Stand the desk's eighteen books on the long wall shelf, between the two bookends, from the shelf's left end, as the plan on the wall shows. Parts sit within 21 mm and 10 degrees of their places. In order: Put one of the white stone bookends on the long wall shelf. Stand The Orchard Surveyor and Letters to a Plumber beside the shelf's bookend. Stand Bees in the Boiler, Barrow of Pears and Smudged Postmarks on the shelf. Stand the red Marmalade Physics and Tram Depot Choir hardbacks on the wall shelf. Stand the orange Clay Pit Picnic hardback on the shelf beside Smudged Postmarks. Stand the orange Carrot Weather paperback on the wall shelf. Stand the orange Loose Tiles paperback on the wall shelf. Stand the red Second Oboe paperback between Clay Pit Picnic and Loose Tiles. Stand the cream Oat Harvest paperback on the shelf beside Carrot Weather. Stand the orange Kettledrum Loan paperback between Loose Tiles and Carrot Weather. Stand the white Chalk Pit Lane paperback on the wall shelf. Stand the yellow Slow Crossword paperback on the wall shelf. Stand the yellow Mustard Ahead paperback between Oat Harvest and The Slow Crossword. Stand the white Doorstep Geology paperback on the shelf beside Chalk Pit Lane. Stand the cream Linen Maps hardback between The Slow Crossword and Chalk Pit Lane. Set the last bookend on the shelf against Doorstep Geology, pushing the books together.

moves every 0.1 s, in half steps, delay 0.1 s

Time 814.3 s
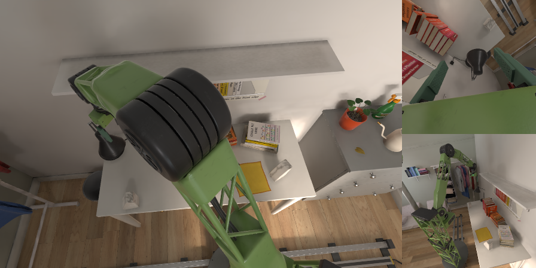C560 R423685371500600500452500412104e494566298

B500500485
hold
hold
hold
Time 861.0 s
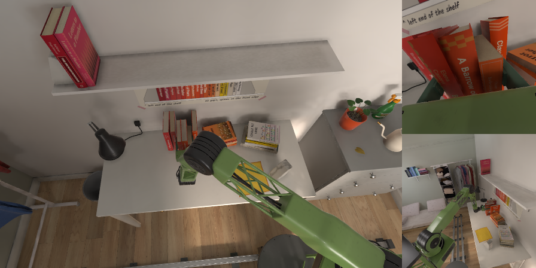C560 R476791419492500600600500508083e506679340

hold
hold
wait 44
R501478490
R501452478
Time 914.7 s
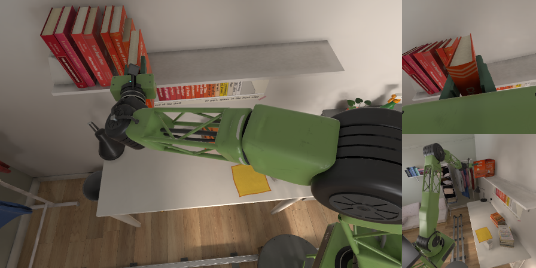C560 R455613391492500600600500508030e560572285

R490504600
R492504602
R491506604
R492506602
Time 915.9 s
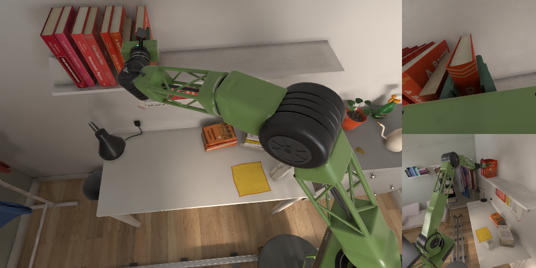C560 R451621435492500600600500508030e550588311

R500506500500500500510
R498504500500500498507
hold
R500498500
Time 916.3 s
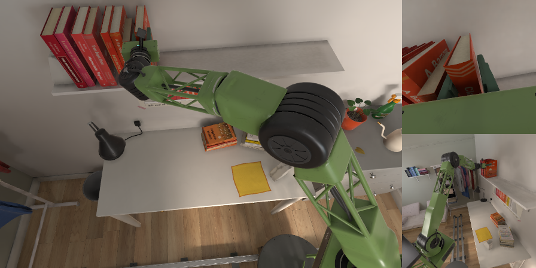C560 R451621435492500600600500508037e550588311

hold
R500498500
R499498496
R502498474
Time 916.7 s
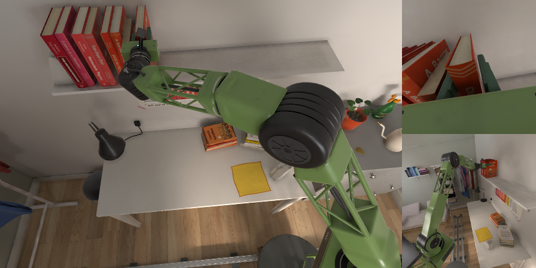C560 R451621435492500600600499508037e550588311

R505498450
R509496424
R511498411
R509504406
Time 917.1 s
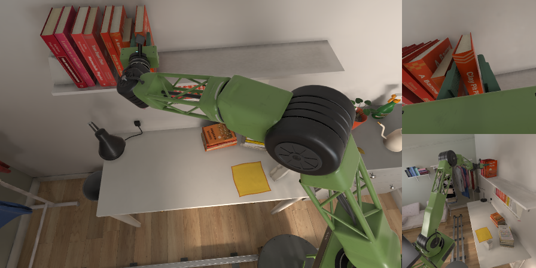C560 R452621425491500600600499509037e552584305

R510510413
R513526435498500498500
R520542460499498494500
R530566486500496486500
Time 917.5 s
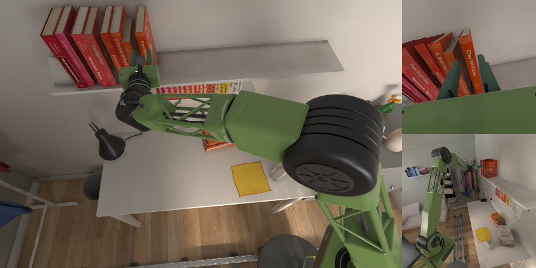C560 R454623406491500600600499509037e555578295

R540584504499494480500
R545594510497494477500
R547598511497494477500
R547600509499494478500
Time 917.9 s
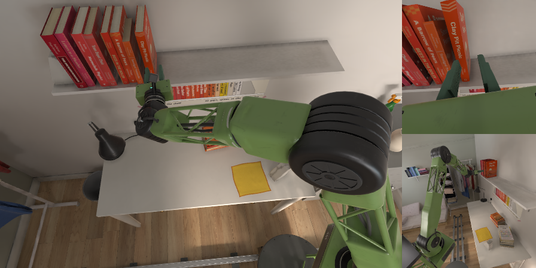C560 R463640405487502599598486513037e557577296

R549600511499494478500
R547600511497492475500
R547600509497492475500
R549600509499494478500
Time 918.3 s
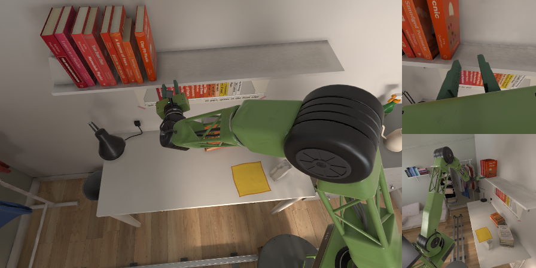C560 R473662407482506598593469519037e557579301

R547600509499494478500
R547600511499494478500
R549598511497494477500
R549600509497494477500
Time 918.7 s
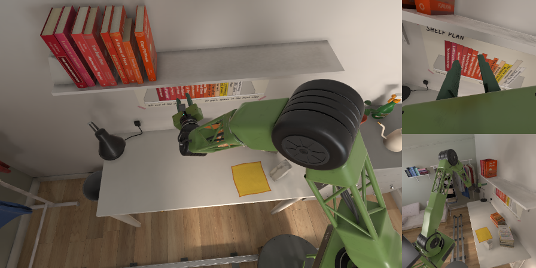C560 R484684409478509597585454523037e554585309

R549600509499494476500
R547600509499492476500
R549600509497492477500
R549598509499494478500
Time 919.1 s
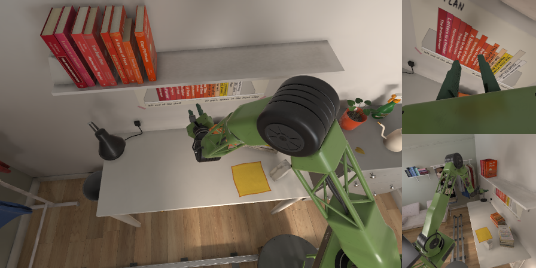C560 R494706411475515596574439528037e550593320

R549600511499494478500
R547602511499494478500
R551600509499494478500
R549600509499492476500
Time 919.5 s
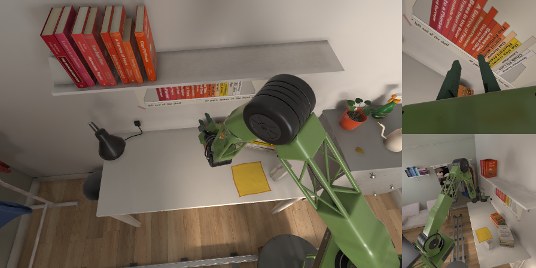C560 R505728413474520594561428532037e546604332

R549600509497492475500
R549600509497494477500
R550600507499494478500
R549600509499492478500
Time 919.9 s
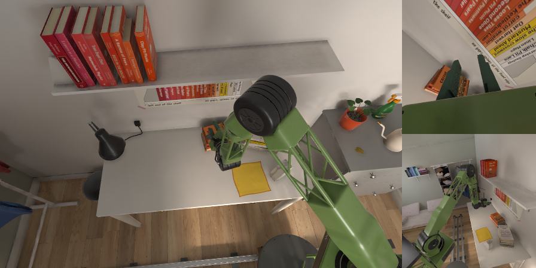C560 R516750414473526593546419536037e544619346

R549600509499492478500
R549596509499494478500
R545590508499494480500
R535568507498496484500
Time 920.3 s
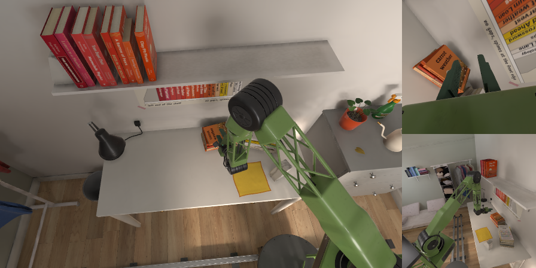C560 R527772416472531591529413539037e543636360

R524546503500496488500
R512522500
R504508501
hold
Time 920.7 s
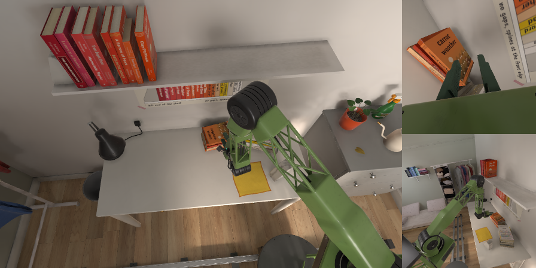C560 R532782417473534590520410540037e544646367

hold
hold
hold
hold
R497510522501498492500
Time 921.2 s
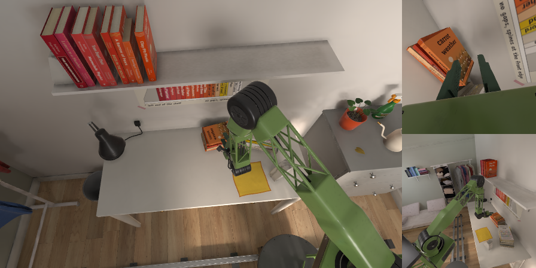C560 R532783417473534590520410540037e544646367

R492522545504494484500
R486532569507492479500
R485538581508490475500
R485542581508490473500
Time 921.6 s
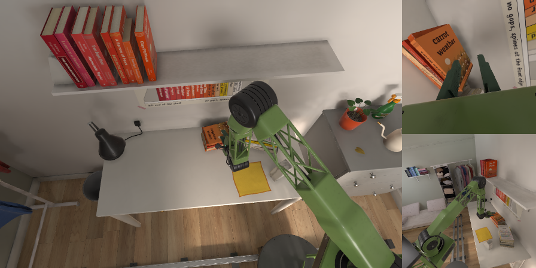C560 R531787426473534590509408538037e546650371

R486546571508490475500
R489542547504492484500
R497536518501496494500
R506520487
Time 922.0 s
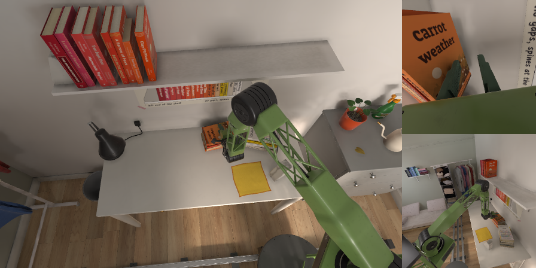C560 R528796441473535590491406533037e549659378

R512508461500500498503
R515508452
R514506456498500500500
R511494467
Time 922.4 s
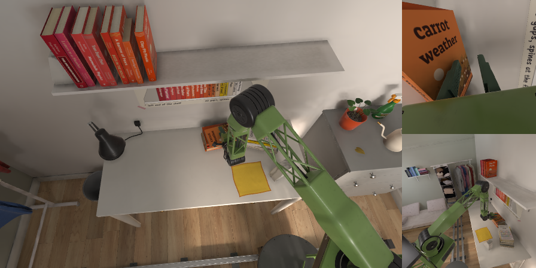C560 R530798435473533590490406532037e547661377

R507482477498500500500
R510480471502500500500
R514486460506500503500
R519496440508500503500
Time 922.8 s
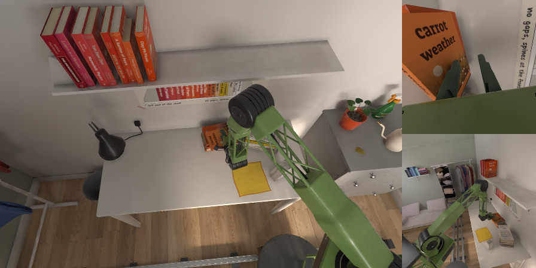C560 R532795429473533590490406531038e546659375

R523500424512500504500
R523502422514500504500
R522504428512502504500
R518502444510502503500
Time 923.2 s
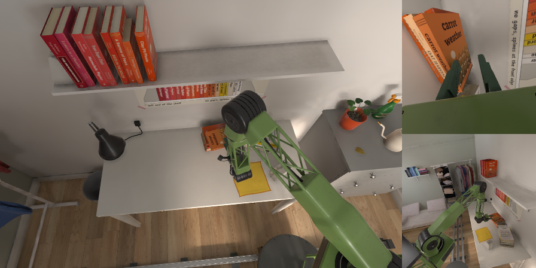C560 R536794414472525592492403524038e539665373

R511500463
R506500483504500501500
hold
hold
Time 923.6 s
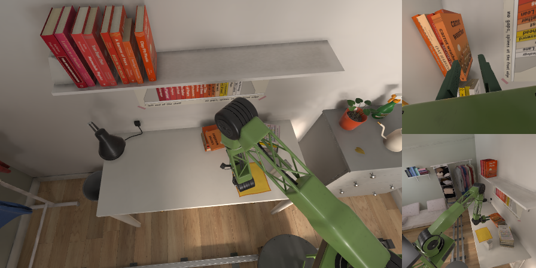C560 R539794405472520594494402520038e534671370

hold
hold
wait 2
R499516506506500503500
R497534510514500504500
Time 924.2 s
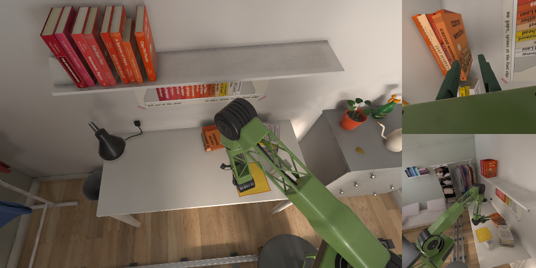C560 R539795405472520594494402519038e534671370

R494548515518500505500
R494546517519500507500
R494536525515500506500
R491524533510500503500
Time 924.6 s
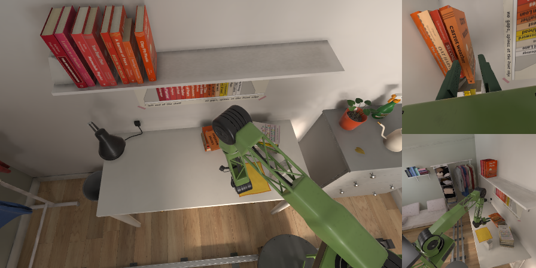C560 R538803408471508595498400507038e532688374

R488508541506500501500
R485504546
R486500542
R489498533
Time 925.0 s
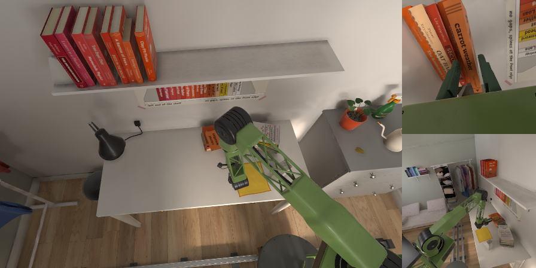C560 R535806417471502596499400502038e535693377

R494500517
hold
R500500500
R500500500500500500471
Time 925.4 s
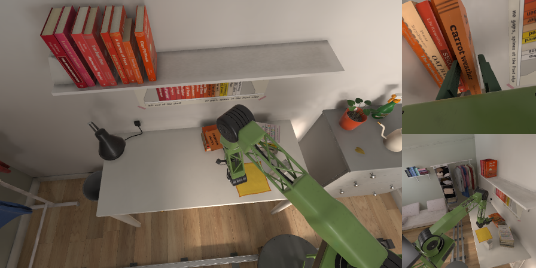C560 R534806421471503596499400502038e537691378

hold
R500500500
hold
hold
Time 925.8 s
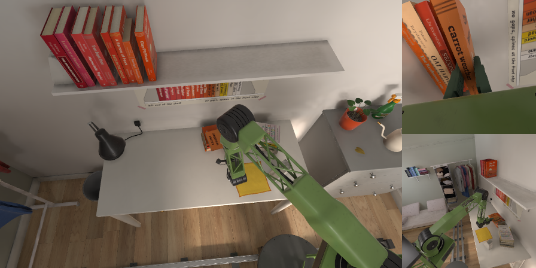C560 R534806421471502596499400502021e537691378

hold
hold
hold
R503482492496500499500
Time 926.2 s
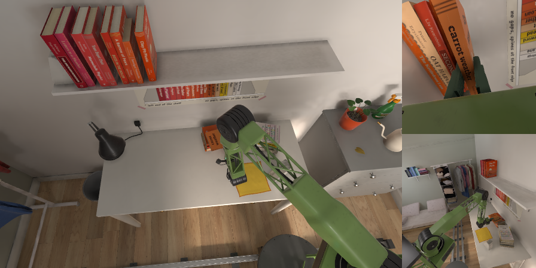C560 R534806421471501596499400501020e537692379

R502458486496500501500
R491430477497500510500
R482416469498502516500
R475406464497504524500
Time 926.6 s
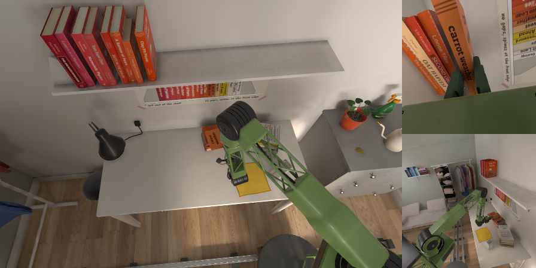C560 R533795418471503596504400504020e536683376

R473404462496504528500
R473408464496504532500
R476412466495504534500
R476418466495504536500
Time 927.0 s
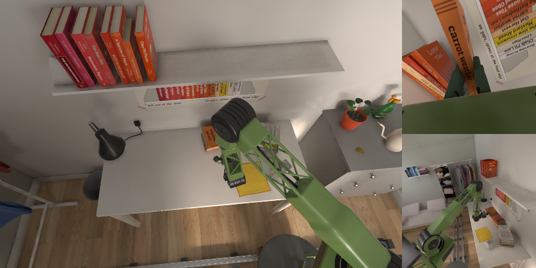C560 R527775410474501596526404508020e531663363

R478424469495506536500
R478428471495506536500
R480428471495504536500
R480428471495504534500
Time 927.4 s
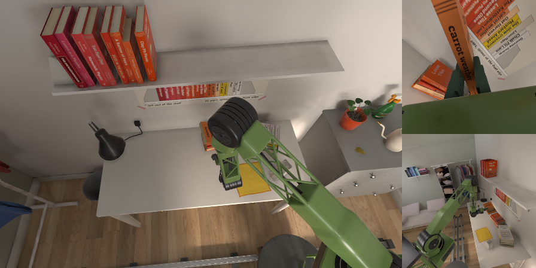C560 R523759403478499597551415511020e527647351

R480428473495504534500
R480428473495504536500
R480428471495504536500
R480426471495504534500
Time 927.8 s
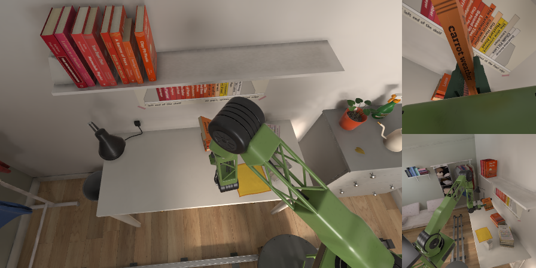C560 R518743397481498598572432512020e527631338

R480422471495504534500
R480416473495504536500
R479408475495504534500
R479400479496504532500
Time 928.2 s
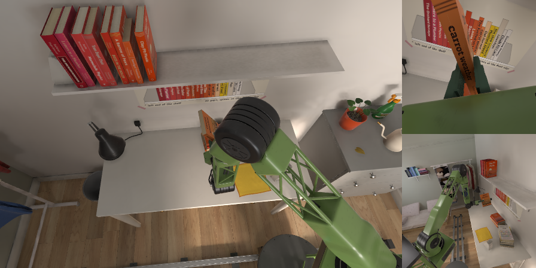C560 R513726391485497599588453512020e530615324

R480396483496504528500
R484396488497502524500
R483396490497502522500
R487394494497502518500
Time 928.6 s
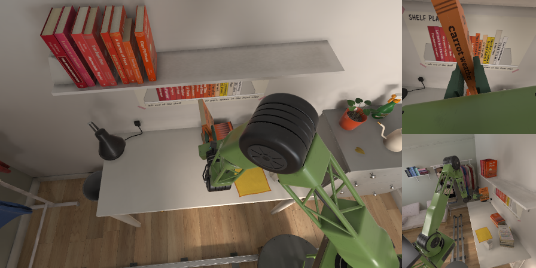C560 R509704387488498599595472511020e541595311

R486394498500502514500
R488394500500502512500
R488394500498500512500
R488392500498500512500
